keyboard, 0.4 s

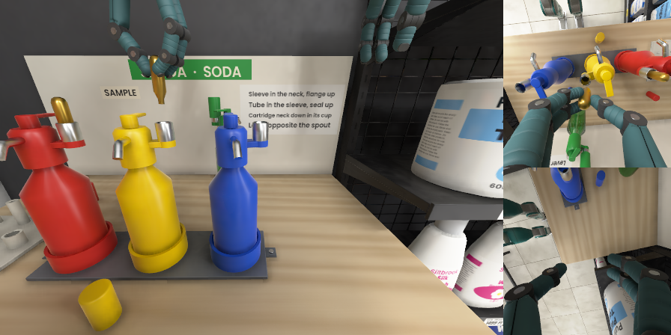R 190 -66 298, -1 100 0, 17 0 99, 59, tips 0 -39 145, 12 38 147, -12 37 147. L -140 -41 294, -1 100 -1, -99 -1 14, 7, tips 0 12 145, 12 -13 146, -12 -12 146. Base. Camera 301, 0 37 93, 100 0 0

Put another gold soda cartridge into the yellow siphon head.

L> d3 f2 s1 x7
